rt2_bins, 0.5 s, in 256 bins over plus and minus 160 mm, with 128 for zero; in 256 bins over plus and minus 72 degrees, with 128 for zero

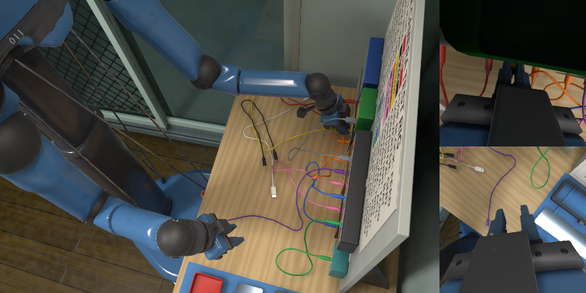R 424 -184 246, 34 34 -88, 72 -70 0, 28. L 647 261 101, 44 0 -90, 0 -100 0, 10. Base. Camera 599 -381 1156, -27 41 -87, 95 28 -16

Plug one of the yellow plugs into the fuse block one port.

0 128 128 128 128 128 128 180 120 128 123 128 132 128 255 129 128 128
